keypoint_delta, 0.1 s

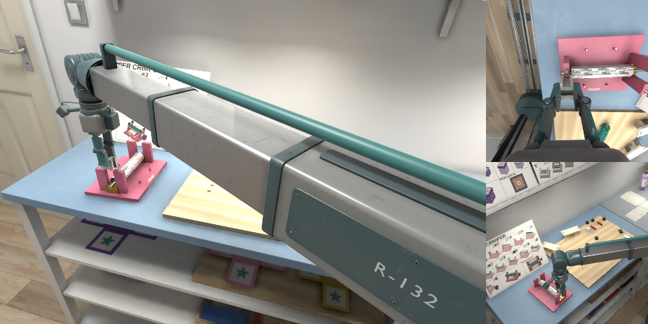R -340 404 660, 0 100 0, 16 0 99, 20. Base. Camera 529, 3 52 85, 100 -5 0

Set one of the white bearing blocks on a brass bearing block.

R500505499503500521497500483 B500500500
